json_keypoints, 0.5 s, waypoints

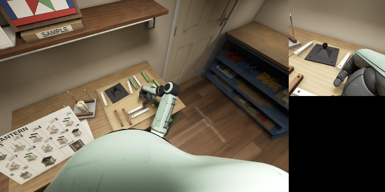R 516 -154 108, -7 42 -91, 98 18 0, 12, tips 19 34 149, 21 78 150, 8 52 90, -14 49 80. Base. Camera 97 -23 826, 52 -18 -83, -33 -95 0
{"arm": {"points": [524.8, -204.1, 216.5, 500.2, -156.8, 107.8, 532.1, -151.0, 107.9], "thumb": [19.1, 33.8, 149.0], "index": [20.7, 78.2, 149.9], "middle": [7.8, 52.4, 89.7], "ring": [-13.6, 48.7, 79.6]}, "base": [0.0, 0.0, 0.000]}

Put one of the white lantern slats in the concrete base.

{"arm": {"points": [525.3, -203.6, 163.9, 500.7, -156.9, 55.0, 532.1, -151.1, 55.1], "thumb": [19.2, 33.8, 149.1], "index": [20.6, 77.9, 149.9], "middle": [7.7, 52.5, 90.0], "ring": [-13.9, 49.0, 79.3]}}
